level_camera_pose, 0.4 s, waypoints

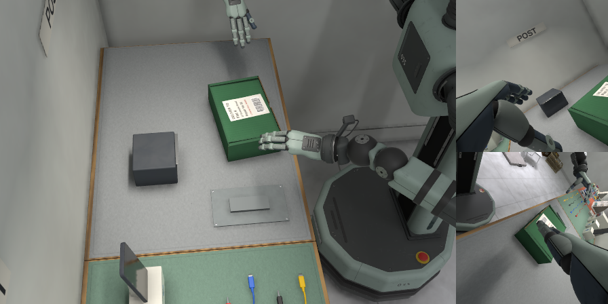R 32 972 1220, -4 99 16, 27 17 -95, 25, tips 47 87 62, 22 120 81, 4 129 86, -14 121 82. L 130 969 774, -51 76 40, 84 54 5, 81, tips 13 10 103, 18 -89 104, 3 -90 105, -11 -90 102. Base. Camera 1935, 1 79 61, 100 -1 0
R508743555496599516527517405025t500500500i500500500m500500500r500500500 L533742444449576540584554505081t500500500i500500500m500500500r500500500 B500500500

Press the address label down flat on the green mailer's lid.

R512744550498599517517517403025t501500500r500499501 L532742444450577540585553505081i500501500r500501500
